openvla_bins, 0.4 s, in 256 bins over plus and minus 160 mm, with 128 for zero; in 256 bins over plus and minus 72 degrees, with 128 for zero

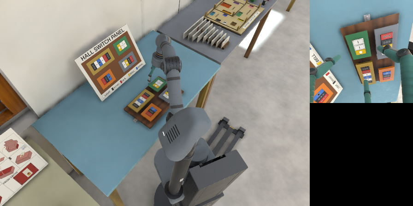R 6 -157 1519, -15 68 72, 98 21 0, 128. Base. Camera 2219, 1 -57 -82

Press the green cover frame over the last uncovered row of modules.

128 105 95 128 128 128 254 128 128 128
